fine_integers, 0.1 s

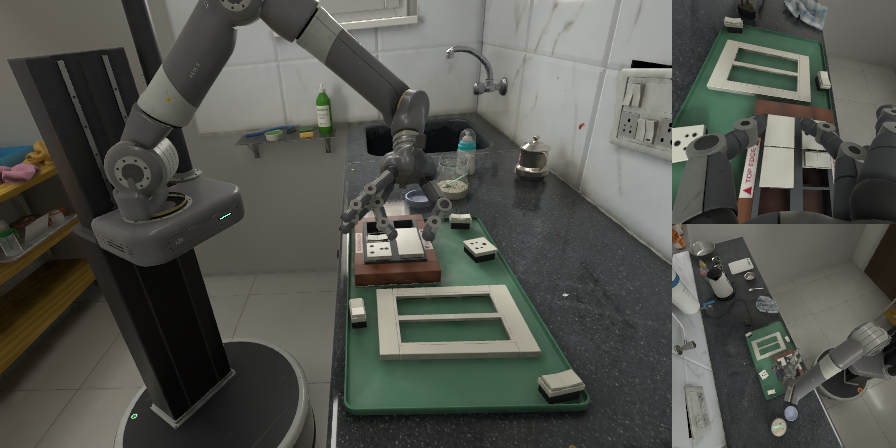R 585 188 83, 35 -69 -63, -82 -55 14, 45, tips 0 -36 176, 30 119 161, 0 33 178, -30 120 160. Base. Camera 864 -397 444, -54 70 -46, 82 57 -9
58509,18845,8342,22020,-10877,9338,4526,0,-3584,17559,3034,11946,16119,0,3272,17792,-3034,12048,16050,0,0,0

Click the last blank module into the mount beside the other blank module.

58229,18830,8623,22725,-10123,9810,3824,0,-3184,17559,3034,12433,15675,0,2772,17792,-3034,12497,15652,-3,0,-1
